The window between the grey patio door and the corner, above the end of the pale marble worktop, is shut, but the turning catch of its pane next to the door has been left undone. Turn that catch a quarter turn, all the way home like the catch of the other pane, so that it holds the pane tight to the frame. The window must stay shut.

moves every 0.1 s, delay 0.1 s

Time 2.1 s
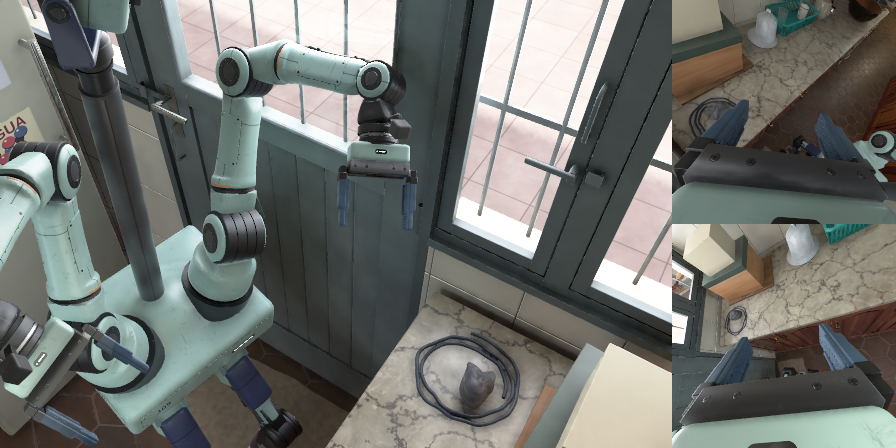C548 R427692346571567479448530420094e384670431 L512692420495560421401487497094e455677506

hold
L502500500500499498500
L506499500500498496497
L512498500500495491500
L520497500500493486495
L525496500499490482500
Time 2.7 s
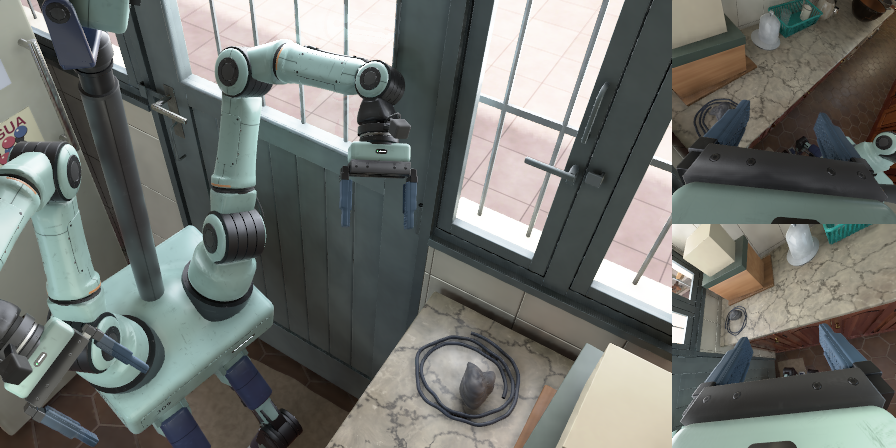C548 R427692346571567479448530420094e384670431 L515691420500561421400492494089e453676506

L529495500499489479500
L530494500498488478500
L531494501498488477496
L531493501498488477500
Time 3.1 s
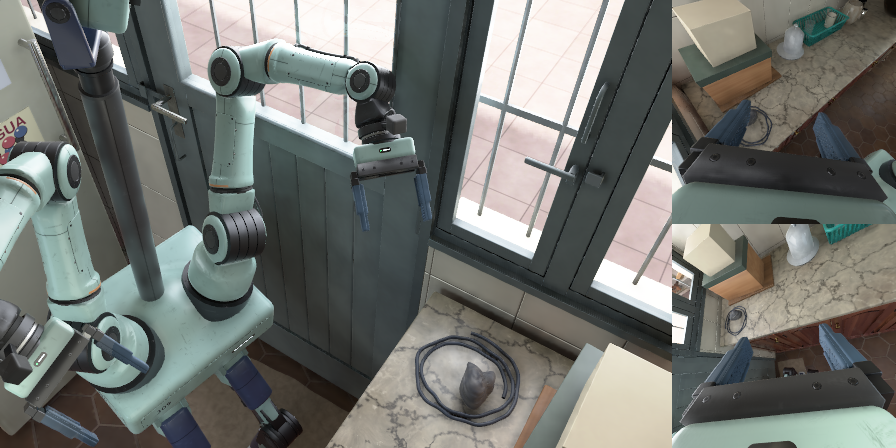C548 R427692346571567479448530420094e384670431 L524690420523557421403514482085e449676506

L530493501498488477500
L529492500498488477500
L529491501497488477496
L528491501497488477500
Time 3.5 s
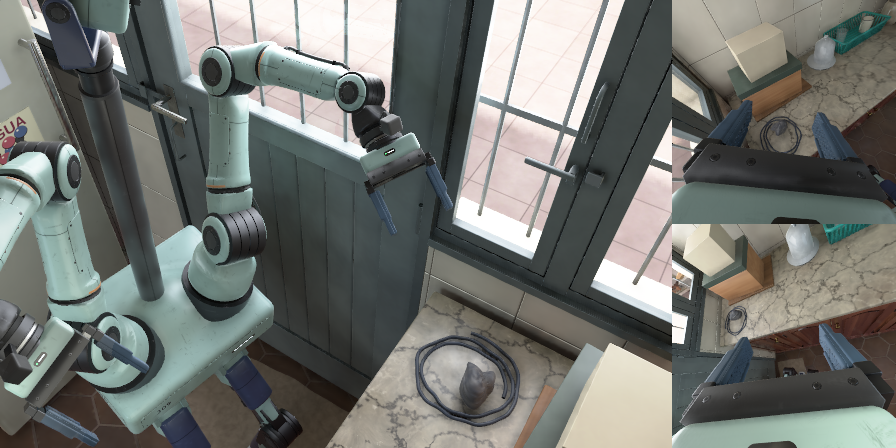C548 R427692346571567479448530420094e384670431 L533688420546546425412537469081e445676506

L528491502496488477500
L527491501496488477500
L526491501496489477496
L525490501496489477500
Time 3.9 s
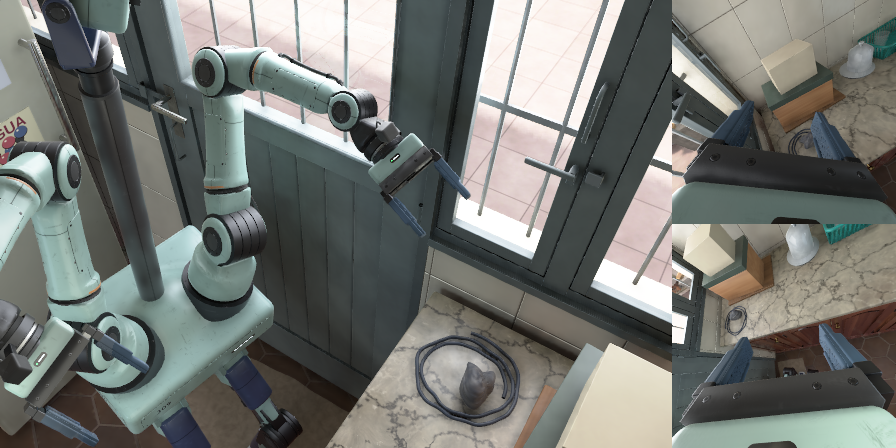C548 R427692346571567479448530420094e384670431 L542685421566529430429556457077e443676505

L525490502496489477500
L525490502496488477500
L524490502496488477495
L523489502496488477500
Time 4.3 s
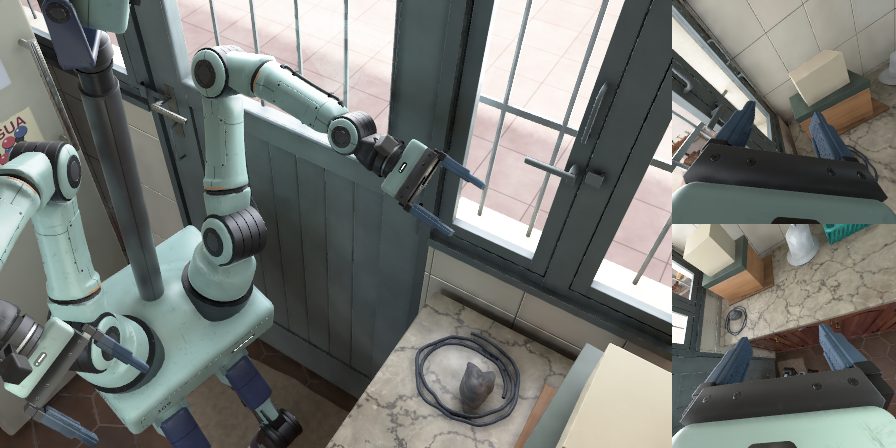C548 R427692346571567479448530420094e384670431 L550682421579508439451569447072e445674502

L522489502496488477500e514490477
L521489502496488478500e518489474
L521489502496487478496
L520489503497486478500
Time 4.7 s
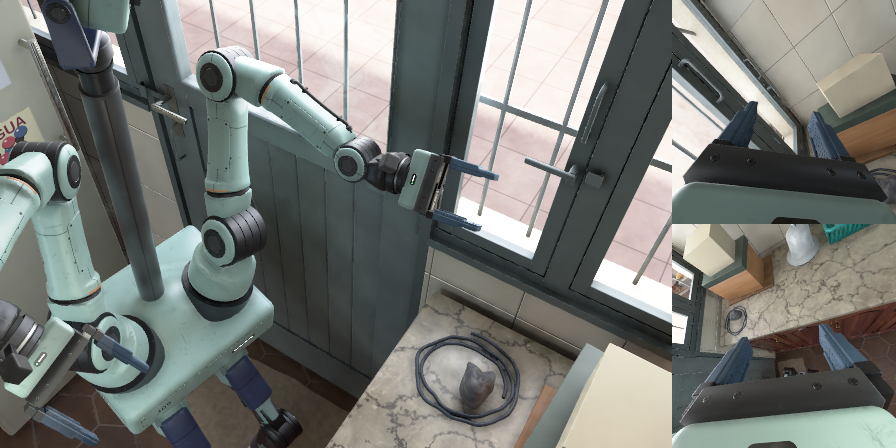C548 R427692346571567479448530420094e384670431 L557679422585485450477576439068e450670494

L520489503498484479500
L520490504499482483500
L518490504501479487496
L516492505504478493500
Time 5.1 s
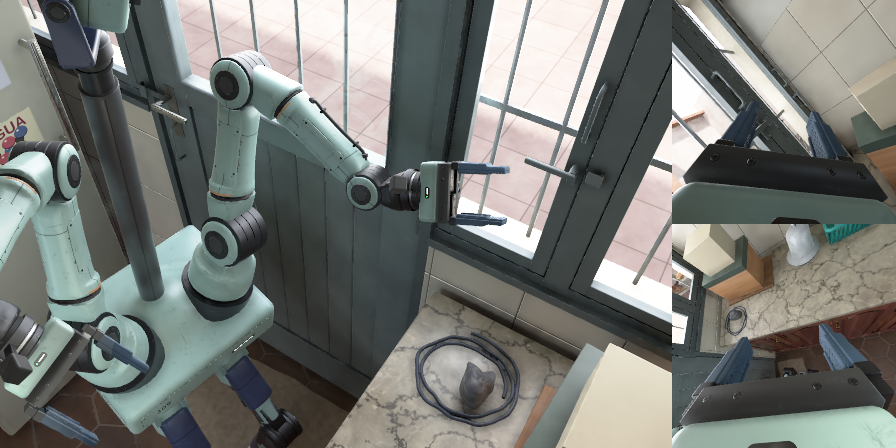C548 R427692346571567479448530420094e384670431 L564675423587466465505577436064e458668485

L513495505507477499500
L511497506508477505500
L508499505509477509496
L506500505509478511500
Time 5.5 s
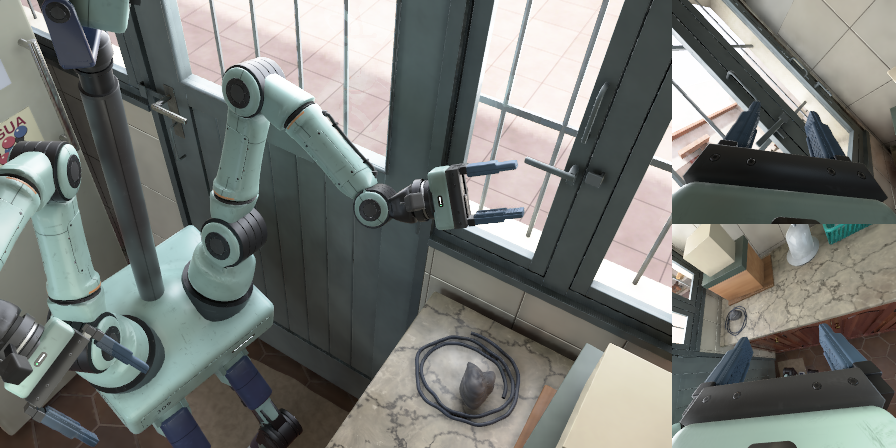C548 R427692346571567479448530420094e384670431 L568673424593466485521581445060e462668481

L505501505509479512500
L504501506509480513500
L503501506509480513496
L502502506509480513500
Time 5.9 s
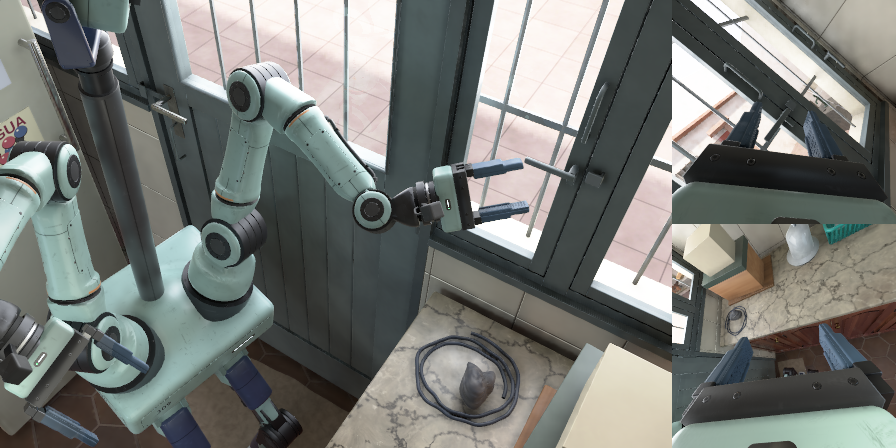C548 R427692346571567479448530420094e384670431 L570673426598479505521588458056e465668477

L502502506509479513500
L502502506510479513500
L501502506510479513495
L500501506510479512500
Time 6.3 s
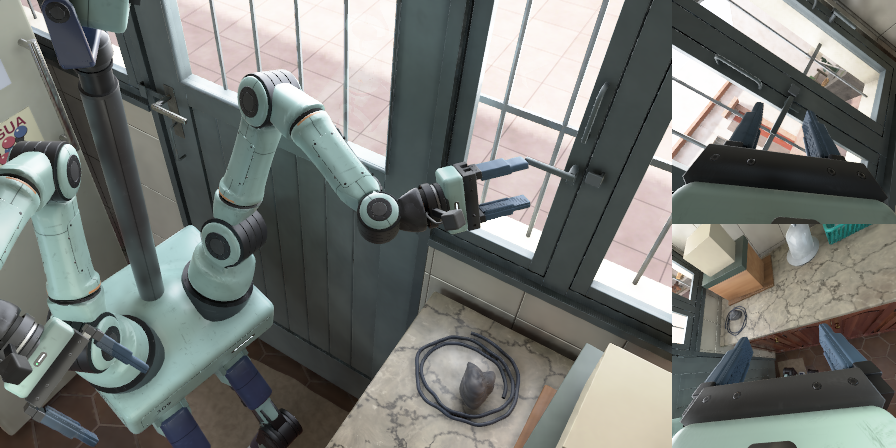C548 R427692346571567479448530420094e384670431 L570674428596491526516595472051e471669472

L500501506510479511500
L500500506510479510500
L500500506510479510497
L499500506510479509500
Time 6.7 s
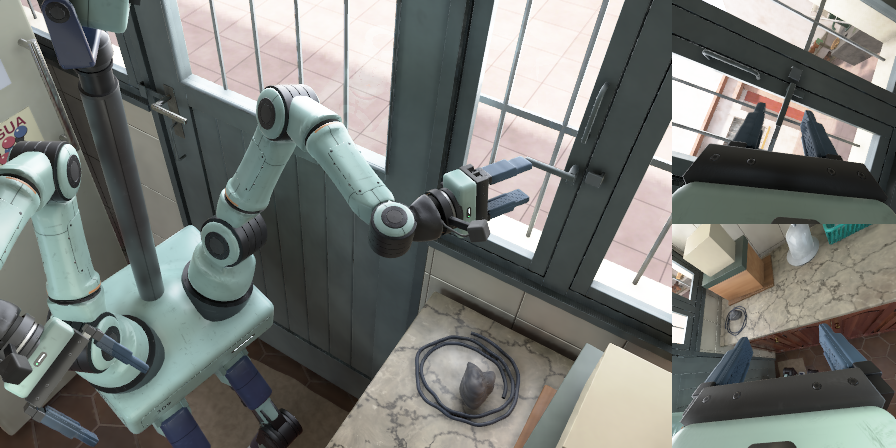C548 R427692346571567479448530420094e384670431 L570674430588499547509599486048e480672465

L499500506510480508500
L499500504509484507500
L499499503507488505500
L499499502504492503500
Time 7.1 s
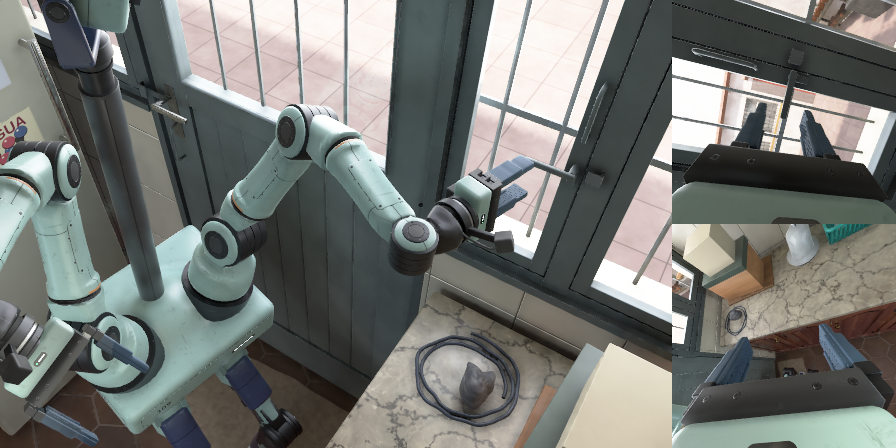C548 R427692346571567479448530420094e384670431 L570674432577500564502600497048e487676458

hold
hold
hold
L501501501500500500497
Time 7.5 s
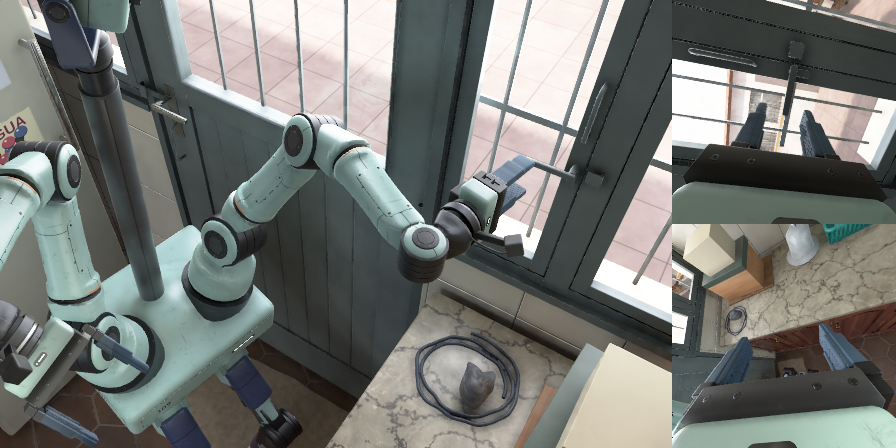C548 R427692346571567479448530420094e384670431 L570674432573500568500600500048e488677456

L504501504
L508502509500500500497
L514503515
L519504521500500500497
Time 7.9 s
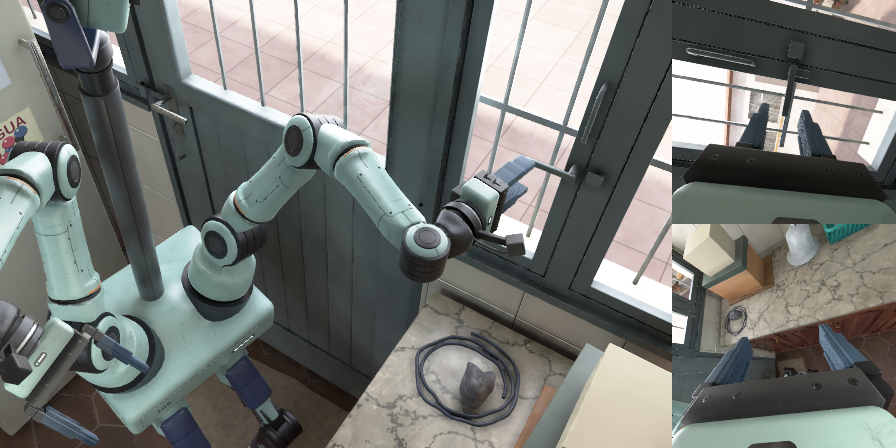C548 R427692346571567479448530420094e384670431 L571674433573500568500600500042e488677457

L521504522
L521503522
L517501517
L513500512
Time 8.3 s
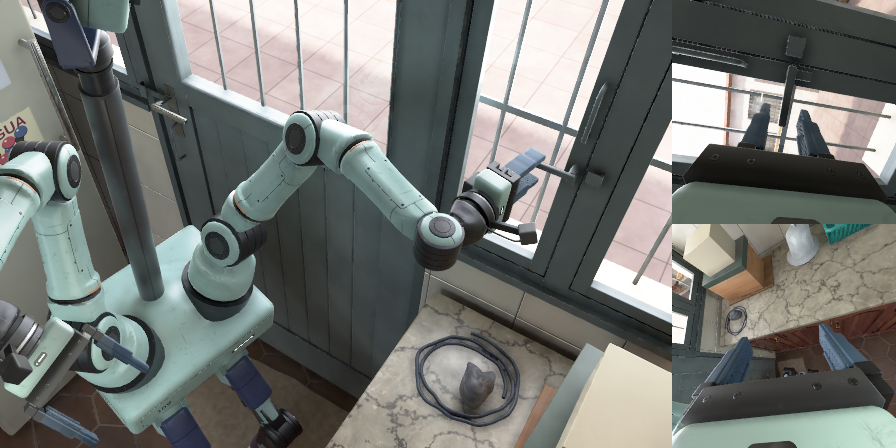C548 R427692346571567479448530420094e384670431 L578675440573500568500600500039e488677459

L507500507
hold
L501500501
L500500500500500500461
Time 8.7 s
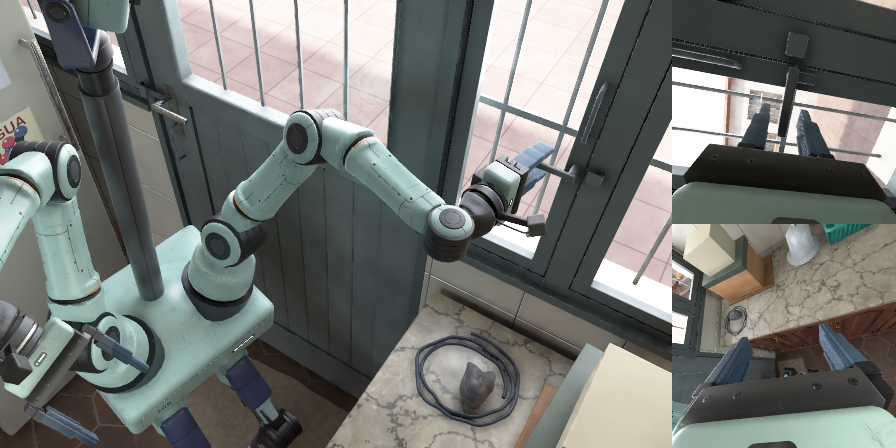C548 R427692346571567479448530420094e384670431 L580675443573500568500600500039e489677460

hold
hold
hold
L502501502500500499500
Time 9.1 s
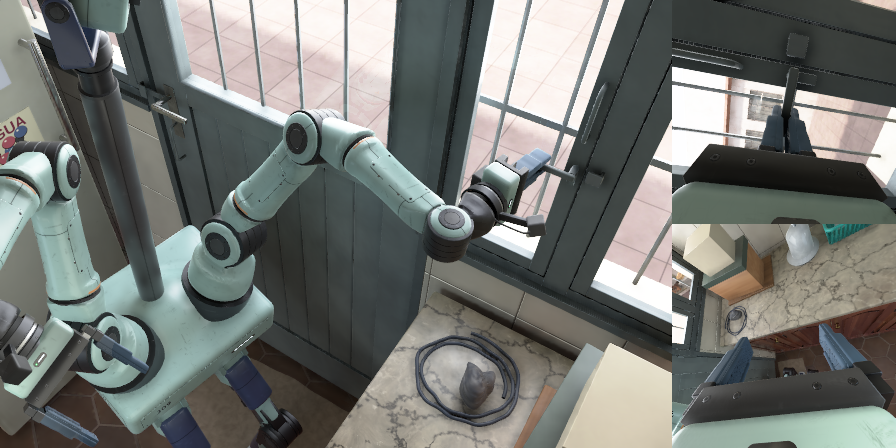C548 R427692345571567479448530420094e384670431 L580675442573500568500600500011e489677459

L503503503497501496500
L504506505494501491500
L505509505490501485500
L506513506486501479500
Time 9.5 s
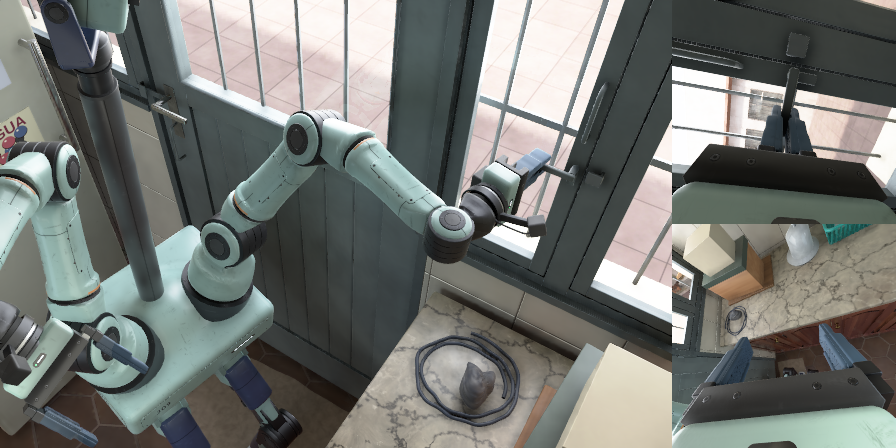C548 R427693345572567479448530420094e384670431 L580675442573499569503600498011e489677459

L508514506484501476500
L509515506483501474500
L510515506482501474500
L511515505482501474500
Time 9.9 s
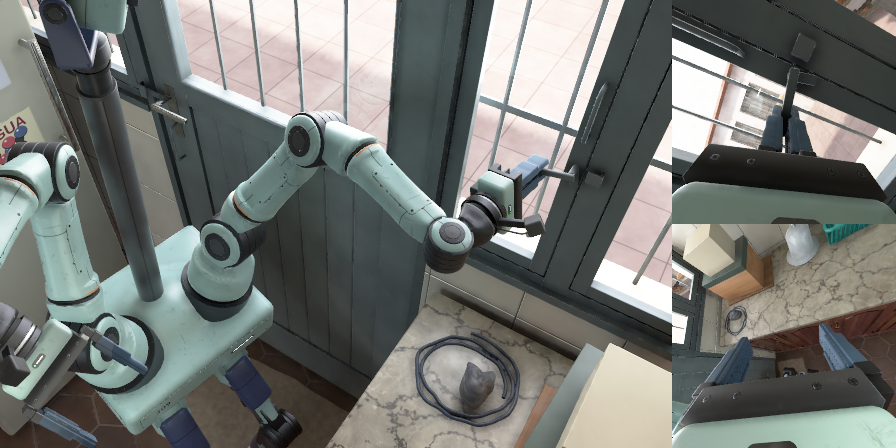C548 R426693345572567479448530420094e384670431 L581679442572493569524596484011e490679459

L512514505482500474500
L513513504483500474500
L514513504483500474500
L514512503483500474500
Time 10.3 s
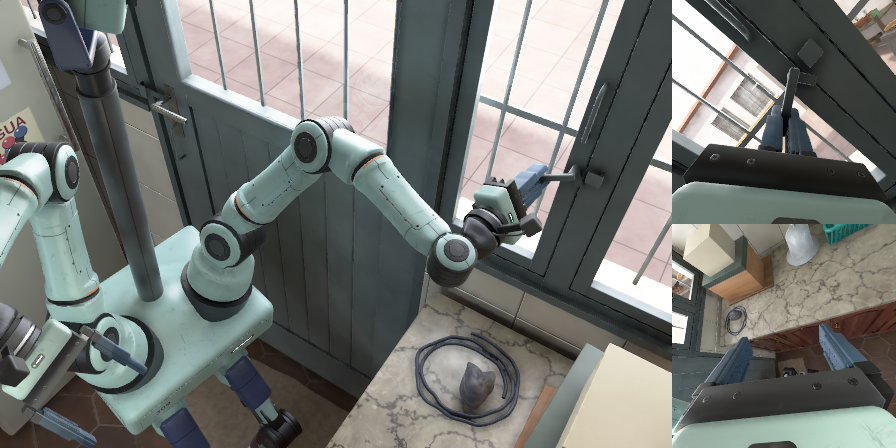C548 R426693345572567479448531420094e384670431 L582682441570487570546583469011e494681457

L515512503482500474500
L516511502482500474500
L516510502482500474500
L517509501483500474500
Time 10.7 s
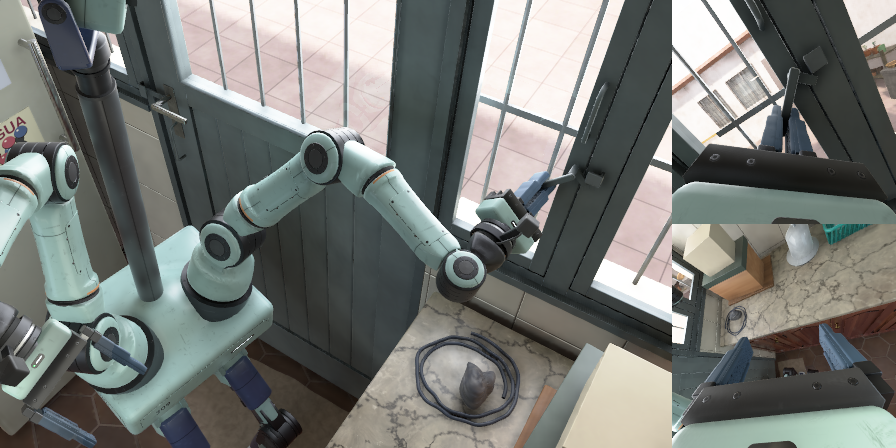C548 R426693345572567479448530420094e384670431 L584685440566482573565563456011e498685453

L518508500483500475500
L519508498483500475500
L520507497483500475500
L520506495483500475500
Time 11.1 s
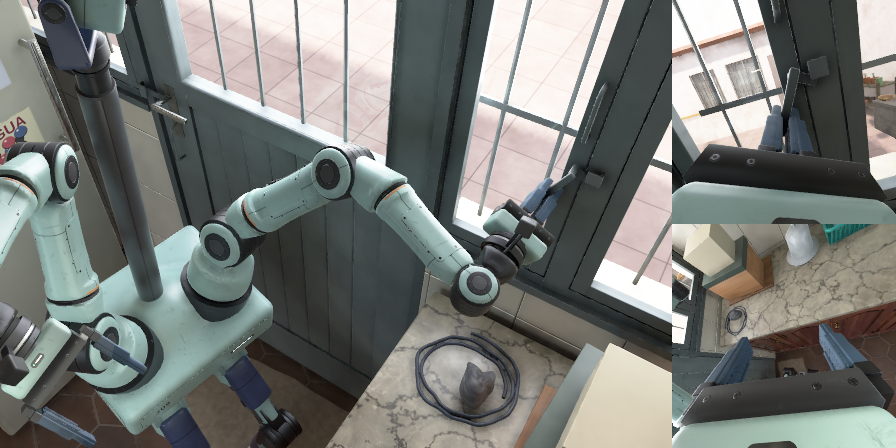C548 R426692345572566479448530420094e384670431 L587687438561479576577537448011e503691448

L521504494483500476500
L521502494484500477500
L519501494487501481500
L517500495491501486500
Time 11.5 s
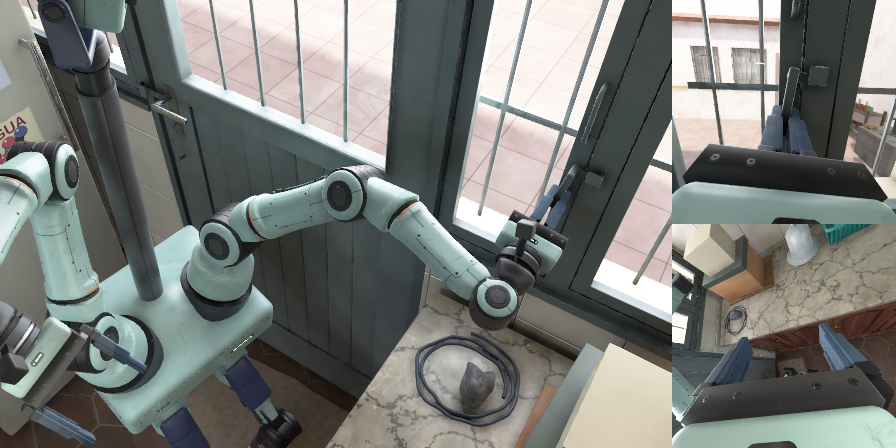C548 R426692346572566479448530420094e384670431 L590688436555478581584507446011e507699441

hold
L513500498497502495500
L512500498498502496500
hold
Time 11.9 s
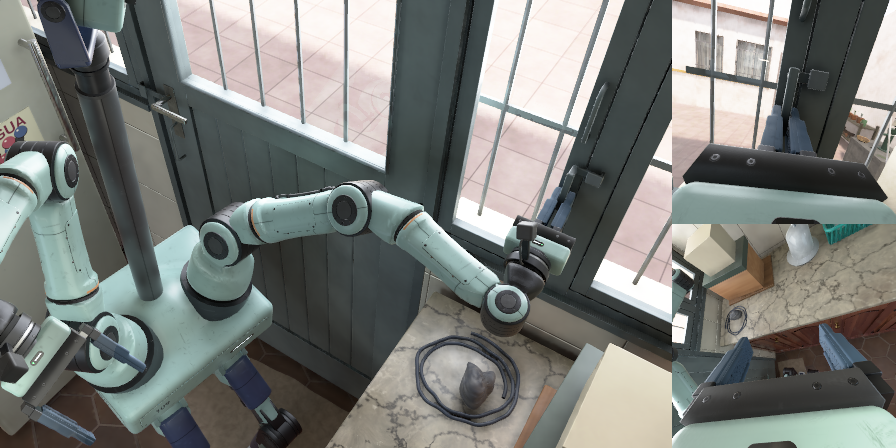C548 R426692346572566479448530420094e384670431 L591688435553478582584499446011e508701439

hold
L512500498498502496527
hold
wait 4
L499500499
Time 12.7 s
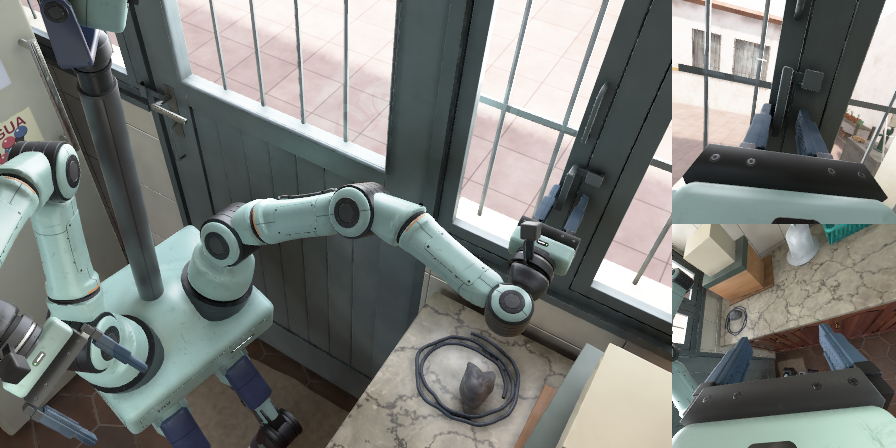C548 R427692345571567479448530420094e384669431 L594688435553478582584497445039e508702439

L493502495
L485504488500501500514
L477507478500502500500
L472508469500504500527
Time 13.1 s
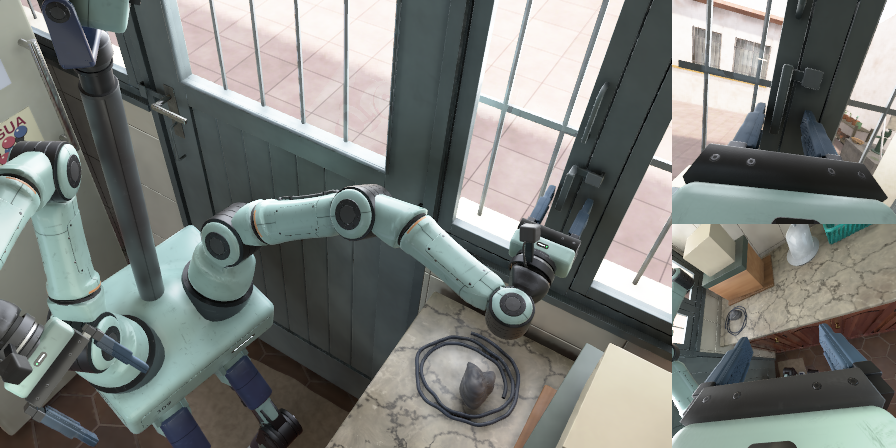C548 R427692346571567479448530420094e384670431 L592689433554477581583496444052e507700439

L469510463500507500500
L468511463500509500515
L471510469500509500500
L476508478499508500500
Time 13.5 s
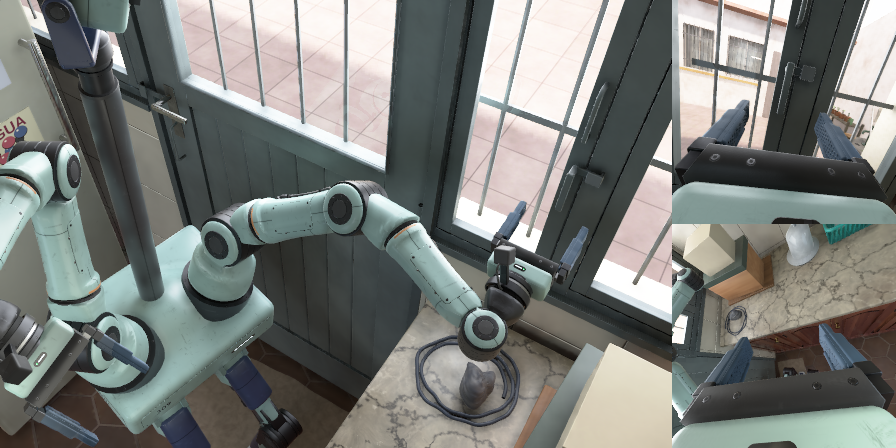C548 R427692346571567479448530420094e384670431 L582692421560477577578496438094e504697438

L485504488
hold
L498500498500501500500
hold
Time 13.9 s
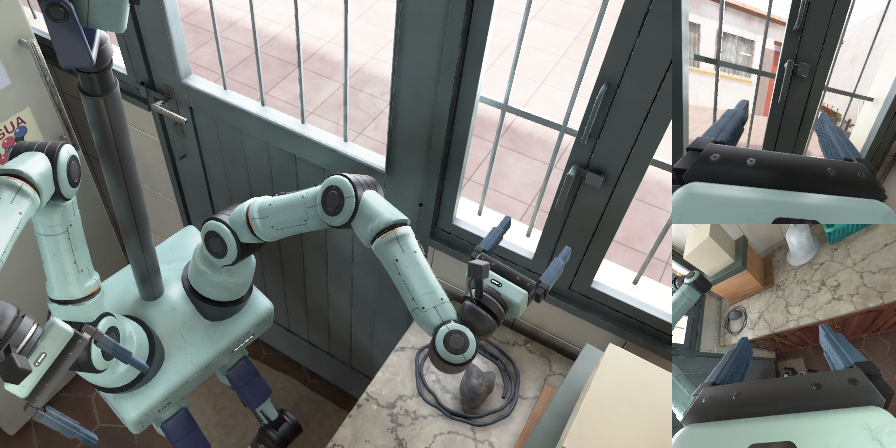C548 R427692346571567479448530420094e384670431 L577694417564478574575496434094e503695439

L500500500
hold
hold
hold
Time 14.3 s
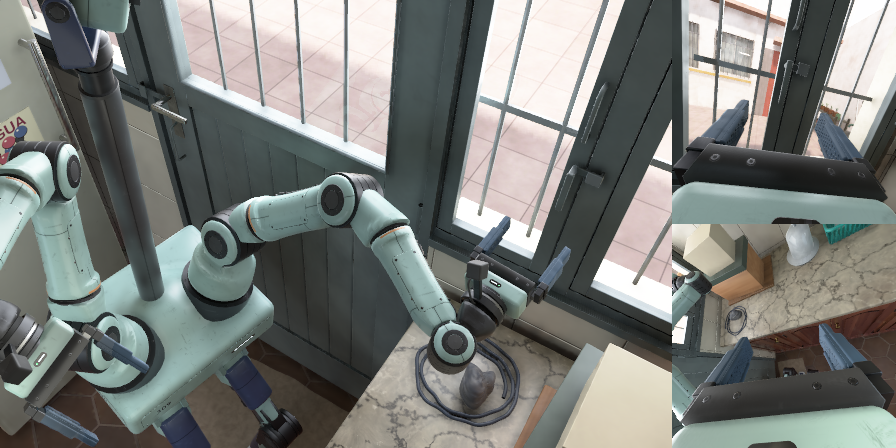C548 R427692346571567479448530420094e384670431 L577694417564478573574496433094e503695439

hold
hold
hold
hold
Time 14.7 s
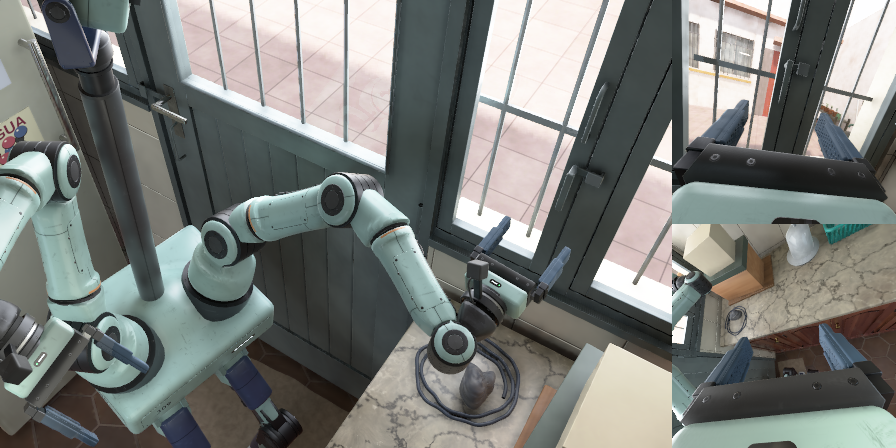C548 R427692346571567479448530420094e384670431 L577694417564478573574496433094e503695439

done
